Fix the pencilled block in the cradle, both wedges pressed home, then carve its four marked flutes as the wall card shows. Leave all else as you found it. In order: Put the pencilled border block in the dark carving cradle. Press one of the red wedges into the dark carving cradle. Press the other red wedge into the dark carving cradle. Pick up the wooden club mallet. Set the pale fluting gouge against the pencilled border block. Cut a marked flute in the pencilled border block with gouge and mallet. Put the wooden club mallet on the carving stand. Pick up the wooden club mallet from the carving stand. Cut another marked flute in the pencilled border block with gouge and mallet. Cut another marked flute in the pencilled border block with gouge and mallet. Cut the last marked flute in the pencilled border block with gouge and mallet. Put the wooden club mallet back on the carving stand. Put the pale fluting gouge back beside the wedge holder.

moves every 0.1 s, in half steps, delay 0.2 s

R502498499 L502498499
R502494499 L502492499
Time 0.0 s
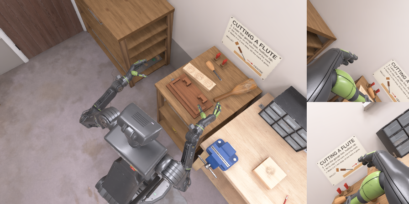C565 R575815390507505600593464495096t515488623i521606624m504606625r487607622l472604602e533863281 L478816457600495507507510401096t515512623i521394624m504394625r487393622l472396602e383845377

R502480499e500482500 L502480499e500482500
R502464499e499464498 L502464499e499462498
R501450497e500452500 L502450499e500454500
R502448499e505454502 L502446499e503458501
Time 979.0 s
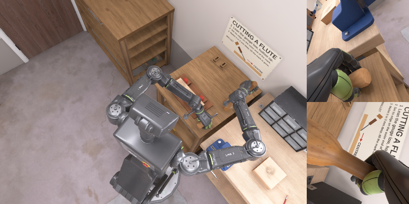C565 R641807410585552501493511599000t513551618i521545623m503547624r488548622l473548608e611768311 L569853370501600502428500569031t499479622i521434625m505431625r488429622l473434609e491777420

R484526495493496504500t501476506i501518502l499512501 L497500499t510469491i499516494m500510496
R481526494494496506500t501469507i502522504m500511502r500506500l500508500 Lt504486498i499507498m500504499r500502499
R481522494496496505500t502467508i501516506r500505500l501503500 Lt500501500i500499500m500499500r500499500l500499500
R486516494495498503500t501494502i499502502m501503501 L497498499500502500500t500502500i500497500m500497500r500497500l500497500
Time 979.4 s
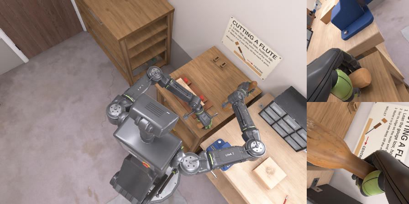C565 R639812409584554500490515598000t513542620i522555623m502557624r488558622l472562609e611769311 L570854370502600502428500569031t500479622i521434625m505431625r488429622l473434609e491778420

R488514495495498503500t500507500m501502501l500502500 L498498501500504500500t500504499i500495500m500495500r501495500l500495500
R490508499t500510500 L498498501499506498500t507512500i500485500m500486500r500487500l500485500
Ri499494499m501497500r500496500l500496500 L498496501499506498500t512513502i500485501l500483500
Rt501500500i499493499m500495500r500495500 L499496503500508500500t511507502r499493499
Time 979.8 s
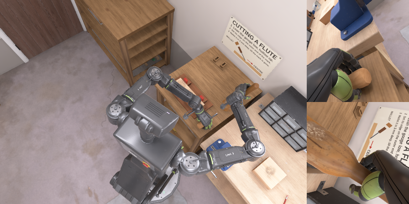C565 R636816408582557500487518597020t514528624i522563626m503562625r488562622l473564609e611770311 L570854370502600502429500571041t500483622i521429625m505426625r488424622l473429609e491779420

Ri500494500m500495500r500495500l500495500 L499496503502508499500t508500501l500494500
Ri500495500m500495500r500495500l500495500 L498498501501510497500l500498500
Ri500495500m500495500r500495500l500495500 L499496503501512497500
Ri500495500m500495500r500495500l500495500 L500496504502514499500t502499501
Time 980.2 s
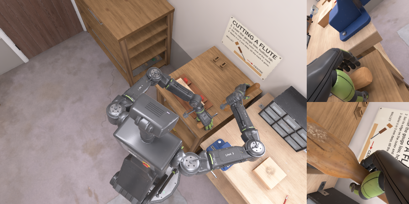C565 R636817408582557500487518597012t515529624i521556626m504557625r488557622l472559609e611770311 L570854371503600502434500575061t513492624i521416626m505416625r487415621l472413609e490780420

Rt501516496i499492497m500497498r500495500l500495500 L500496504501516497500
Rt504536485i498482491m501493495 L500496504499516498500
Rt507549471i498474484m501489493 L501498506502516499500
Rt505537476i497477485 L501496502502512499500
